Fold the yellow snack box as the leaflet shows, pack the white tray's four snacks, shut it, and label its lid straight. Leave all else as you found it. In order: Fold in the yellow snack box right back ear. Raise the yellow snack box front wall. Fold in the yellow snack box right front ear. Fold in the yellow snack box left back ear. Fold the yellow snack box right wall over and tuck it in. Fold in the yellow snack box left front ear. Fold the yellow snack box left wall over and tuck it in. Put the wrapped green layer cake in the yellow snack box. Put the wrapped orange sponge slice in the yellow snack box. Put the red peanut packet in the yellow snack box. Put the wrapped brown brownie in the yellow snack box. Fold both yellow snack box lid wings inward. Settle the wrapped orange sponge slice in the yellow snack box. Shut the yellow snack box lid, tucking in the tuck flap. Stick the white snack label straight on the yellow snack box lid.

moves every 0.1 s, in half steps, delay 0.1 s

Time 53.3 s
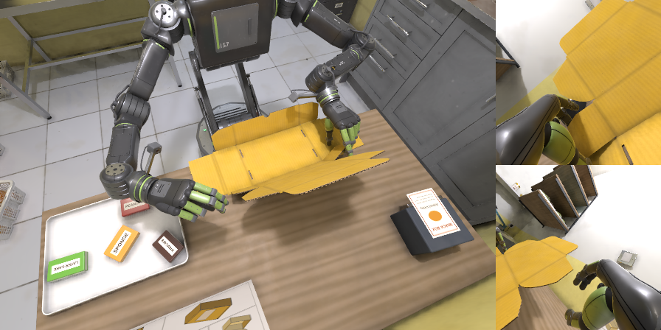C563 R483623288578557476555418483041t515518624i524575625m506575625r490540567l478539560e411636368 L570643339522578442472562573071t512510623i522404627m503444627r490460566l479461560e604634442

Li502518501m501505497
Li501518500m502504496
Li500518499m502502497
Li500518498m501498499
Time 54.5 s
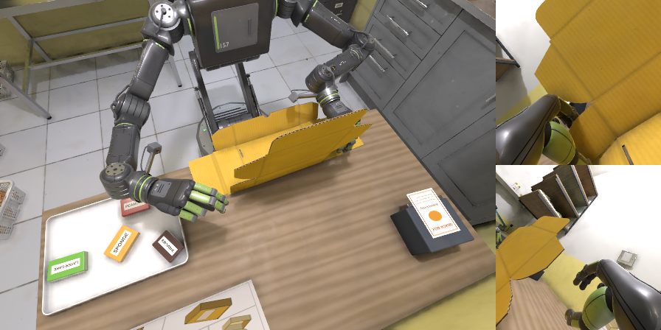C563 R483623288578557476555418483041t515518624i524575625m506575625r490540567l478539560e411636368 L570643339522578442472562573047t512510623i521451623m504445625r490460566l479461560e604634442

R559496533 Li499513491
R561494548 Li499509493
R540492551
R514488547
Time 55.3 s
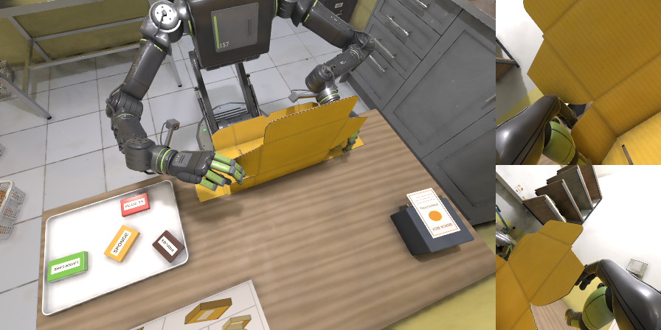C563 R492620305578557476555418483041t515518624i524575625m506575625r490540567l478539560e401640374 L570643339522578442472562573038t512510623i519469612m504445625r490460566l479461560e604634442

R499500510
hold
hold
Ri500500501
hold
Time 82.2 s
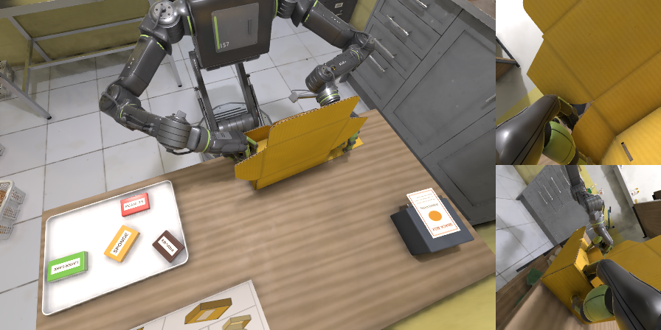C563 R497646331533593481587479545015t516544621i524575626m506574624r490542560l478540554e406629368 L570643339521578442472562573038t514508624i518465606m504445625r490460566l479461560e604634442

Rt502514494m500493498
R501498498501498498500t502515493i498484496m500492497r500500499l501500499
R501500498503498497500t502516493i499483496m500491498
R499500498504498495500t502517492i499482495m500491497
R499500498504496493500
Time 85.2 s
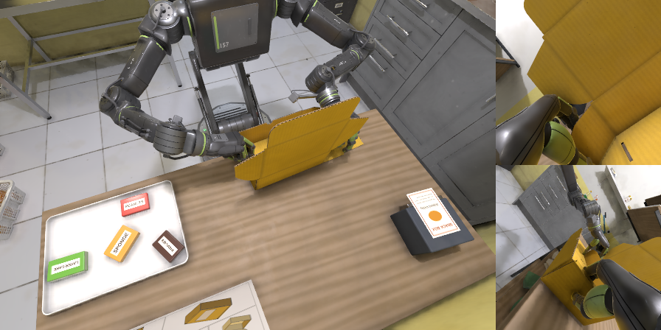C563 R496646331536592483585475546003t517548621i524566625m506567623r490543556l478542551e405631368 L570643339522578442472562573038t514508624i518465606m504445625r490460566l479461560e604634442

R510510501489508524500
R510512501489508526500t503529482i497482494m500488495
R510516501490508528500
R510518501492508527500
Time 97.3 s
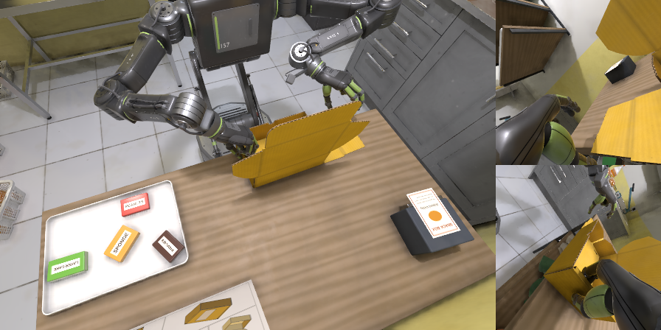C563 R496646333511595469592502540003t516547622i523565625m506565623r490544556l478542551e406622366 L580644380548579462438561549083t515502624i524404625m506404625r490460566l478461559e607600442

R495518505503494505500 L499526504500502500500
R495518505501492504500 L498526501500502500500
R495518505501492504500 L498522501500504500500
L499514502
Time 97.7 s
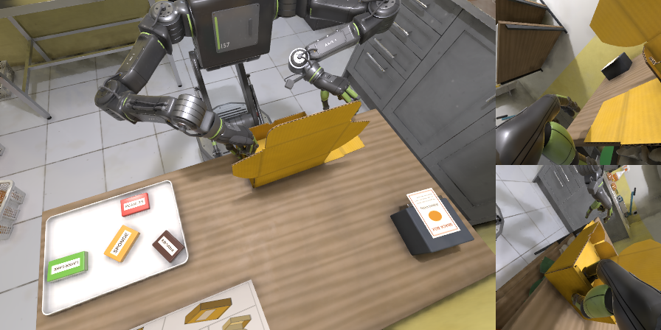C563 R496646333512595470590502544003t516547622i523565625m506565623r490544556l478542551e407623366 L580650380547579461439561550083t515502624i524404625m506404625r490460566l478461559e607604441

hold
R494518507501498504500
hold
hold
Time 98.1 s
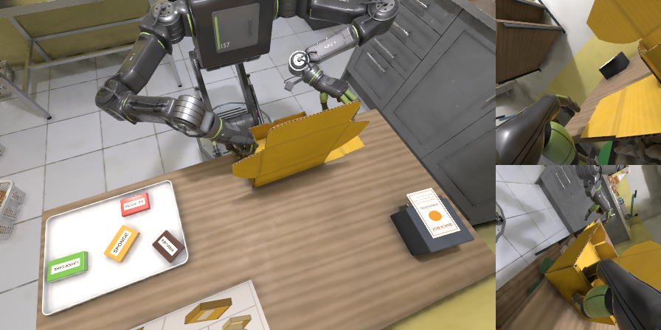C563 R496646333512595470590502544003t516547622i523565625m506564623r490544556l478542551e407623366 L580652380547579461439561550083t515502624i524404625m506404625r490460566l478461559e608604442

R496518505501502504500 L504498485e495494495
R496518505501504504500 L511498468e494490492
R496518505501506504500 L515498461
R497518503501506504500 L515494463
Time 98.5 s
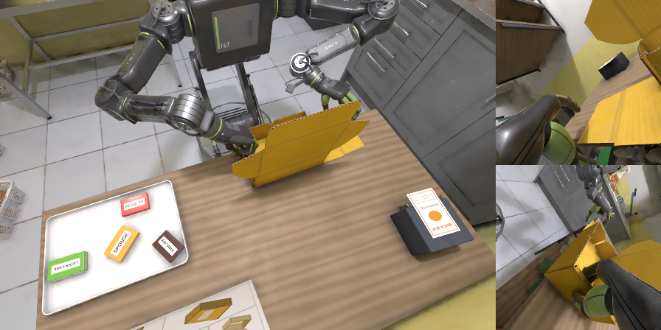C563 R496646333512595470590503543003t516547622i523565625m506565623r490544556l478542551e407623366 L581652377547579461439561550083t515502624i524404625m506404625r490460566l478461559e607603441

R497518503501506504500 L508468473
R495518503501506504500 L499440483
R495518503501504502500 L491428489t501499500e495460503
R497518503 L484428489500502500500e492458500
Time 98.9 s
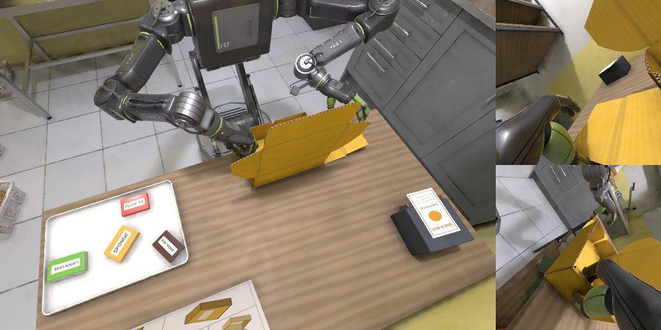C563 R496646334510595469592503538003t516547622i523565625m506565623r490544556l478542551e406622366 L583645370547579461439561550084t514504624i524404625m506404625r490460566l478461559e607600441

L475432487500506500500t502498500e490464497
L467438484500510500500e489468495
L460444480500516500500t503498501e488470492
L456450479500518500500e488472492
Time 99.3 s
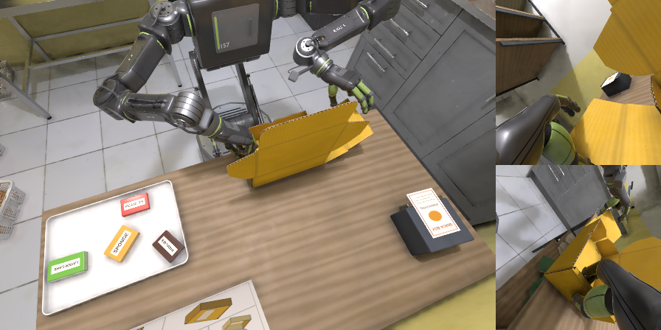C563 R496646333510595469593502537003t516546622i523565625m506564622r490544556l478542551e406623366 L578630368545579459442561553084t513503624i524404625m506404625r490460566l478461559e605592441

L450456478500518500500t504498501
L444462476501518502500
L446474472506516508500
L450484471511514512500
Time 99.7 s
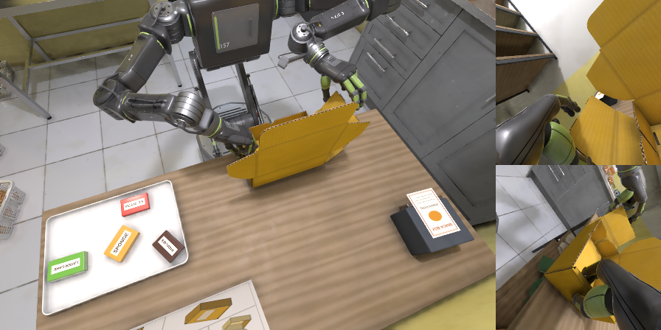C563 R496646333510595469593502537003t516546622i523565625m506564622r490544556l478542551e406623366 L565620362538580453450560563084t515503624i524404625m506404625r490460566l478461559e600586437

L468492481510508507500e484488483
L490498493503502503500e493488496
Le499494502
L501500502
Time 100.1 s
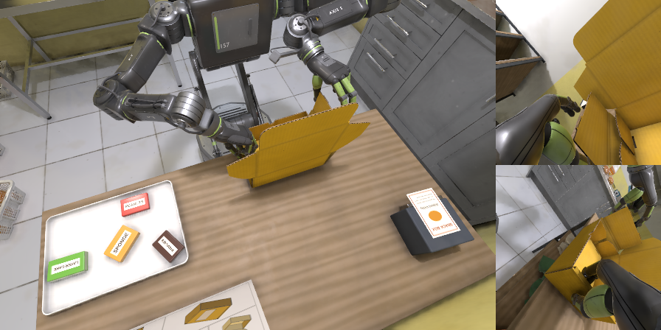C563 R496646333510595469593502537003t516546622i523565625m506564622r490544556l478542551e406623366 L559619359532584456451554568084t516503624i524404625m506404625r490460566l478461559e598584434

L502500501502502501500
L502506492510508507500t501498500
R497520503 L504514487521514514500
R497522503 L503518488523520515500
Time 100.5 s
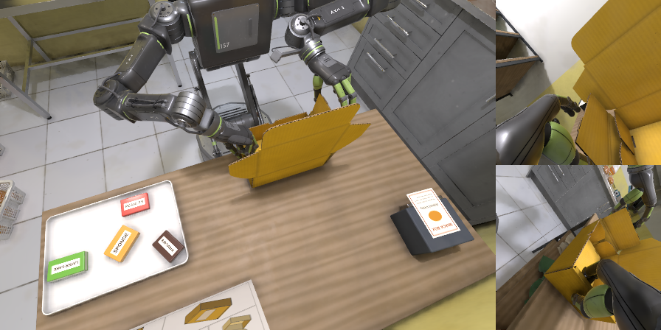C563 R496646334510595469593502537003t516547622i523565625m506564622r490544556l478542551e406623366 L559620358529586458452551571083t516502624i524404625m506404625r490460566l478461559e599584436

L502518494517524513500
R498524501t504531481 L500520506507528506500
L495524517496530499500
L490526520490528497500t500500501
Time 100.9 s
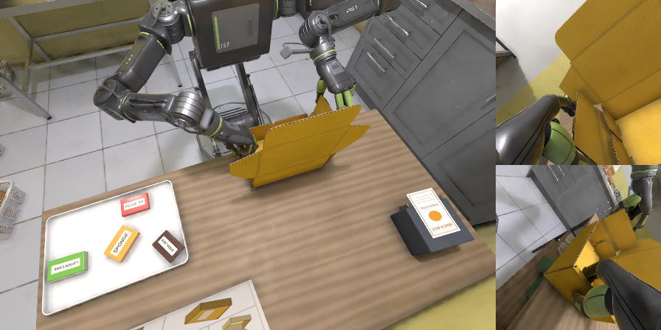C563 R496646334510595469593502537003t516547622i523565625m506564622r490544556l478542551e406623366 L559624358515592465463538585082t516501624i524404625m506404625r490460566l478461559e604588442

L483524516488524497500t499501500
L472520511489512495500
L463518504488500497500t499501499
L460514495490496497500i501500501e481500457
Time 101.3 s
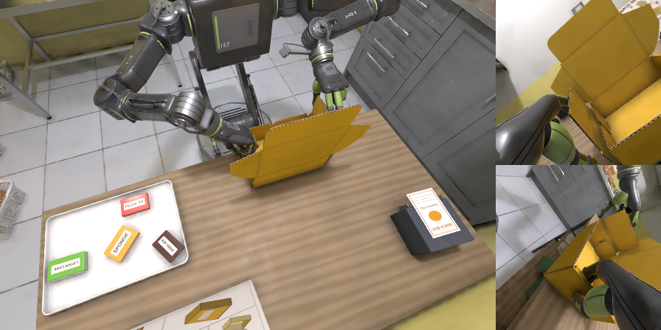C563 R496646334510595469593502537003t516547622i523565625m506564622r490544556l478542551e406623366 L555629361512589456478546586082t516501625i523404625m506404625r490460566l478461559e608594447

L462508487496500499500
L469504483502514501500
L478504483506526502500
L483504485508532502500
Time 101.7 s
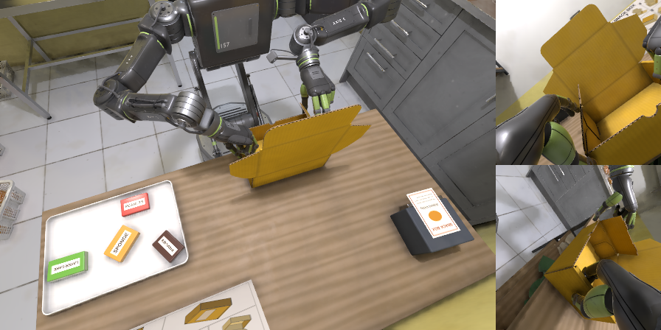C563 R496646334510595469593502537003t516547622i523565625m506564622r490544556l478542551e406623366 L547632359511587452480549585083t515502624i522404626m506404625r490460566l478461559e605594440

L485506485508534500500t500499501i503500500
L491512487516528501500e504490514
L495516488527520501500t501496501e496480501
L497516489531514500500i502502499e488474490
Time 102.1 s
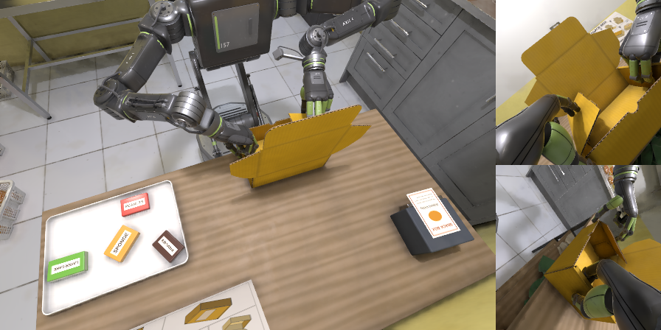C563 R496646334510594469593502537003t516547622i523565625m506564622r490544556l478542551e406623366 L544633357501591458500542591087t515505624i524403626m506404625r490460566l478461559e607594444

L501516490534508499500t500494501i500501500m500502500
L503516490535502500500t500490501i499502500m500504500r500500498l501500498
L504518493538498498500r500500497
L506520493536496498500t500492501m500504500l501500497
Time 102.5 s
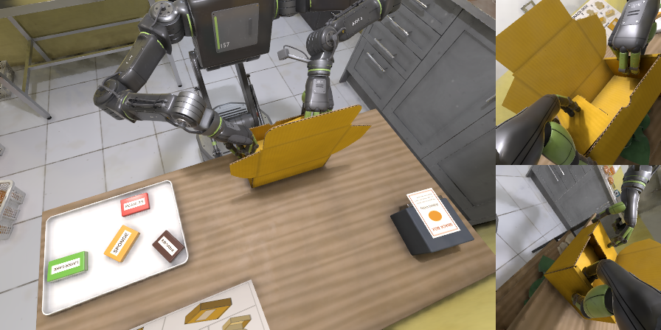C563 R496646334510594469593502537003t516547622i523565625m506565622r490544556l478542551e406623366 L544636356498598481506519598084t515503624i524405626m506405625r490460565l479461559e604589440

L506522493534494499500t499495501m500503501r500500497
L505518497523494500500t499497501l500500498
L504510499511496499500i500499500m500501501r500499498l500499499
Lt500498500r500499500
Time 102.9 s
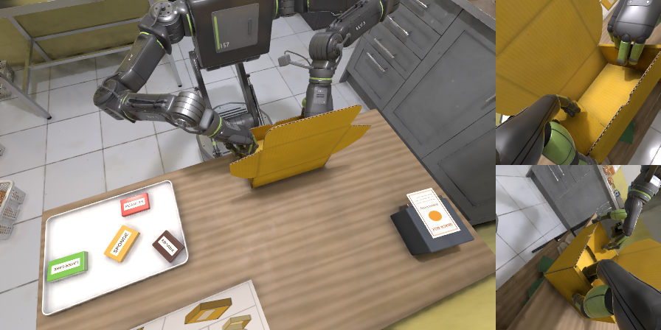C563 R496646334511594469593502537003t516547622i523565625m506565622r490544556l478542551e406623366 L544639355499600502504498600081t515502625i523406626m507406625r490460562l479461556e599586434

Lr500499501l500500501
L506506502502502499500t500498500i500499500m499501500
L508508515504514499500t500499500i500499500m499499500r500500502l500500502
L511510526506528500500t499502500i500497500m499497500l500500502e518508524
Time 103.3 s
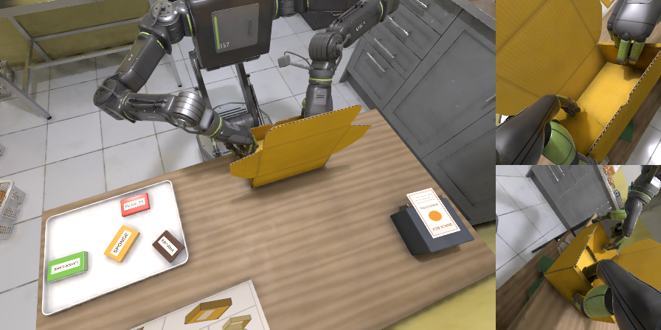C563 R496646334511594469593502537003t516547622i523565625m506565622r490544556l478542551e406623366 L544639355500600503504497600082t516502624i524405626m507406625r490459562l479460556e599586434

L514510525505536497500t499504500i500497500m499497500r500501503l500501502
L517508515504538495500r500500502l500500502
L518508509502536492500m499501501r500500502
L517506505500536492500l500500501
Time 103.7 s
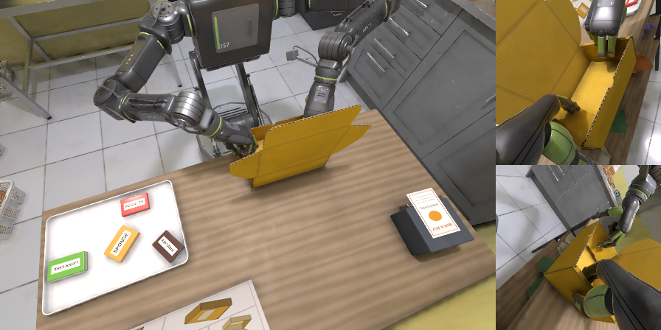C563 R496646334511594469593502537003t516547622i523565625m506565622r490544556l478542551e406623366 L547640360504600504532495595091t515505624i524401626m507398624r491460565l478461559e603590439

L517506505499536489500m499504501
L515508504497532489500m499505501
L510506503498520493500m499506501
Lm499507501
